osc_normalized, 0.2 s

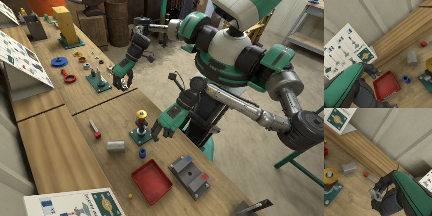R 463 -236 241, -1 0 -100, 100 -9 -1, 16, tips 15 29 124, 24 59 126, 6 61 125, -10 43 56, -22 42 51. L 495 64 241, 0 0 -100, -100 8 0, 67, tips 15 -6 124, 24 -88 126, 6 -88 125, -10 -40 66, -21 -39 60. Camera 780 274 755, -52 -43 -74, -72 69 10

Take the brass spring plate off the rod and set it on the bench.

[-0.024, -0.290, 0.021, 0.000, 0.000, 0.000, 0.99, 0.000, 0.000, 0.000, 0.000, 0.000, 0.000, 0.000, 0.000, 0.000, 0.000, 0.000, 0.000, 0.000, 0.000, 0.000, -0.034, -0.274, -0.045, 0.000, 0.000, 0.000, -0.40, 0.000, 0.000, 0.000, 0.000, 0.000, 0.000, 0.000, 0.000, 0.000, 0.000, 0.000, 0.000, 0.000, 0.000, 0.000]
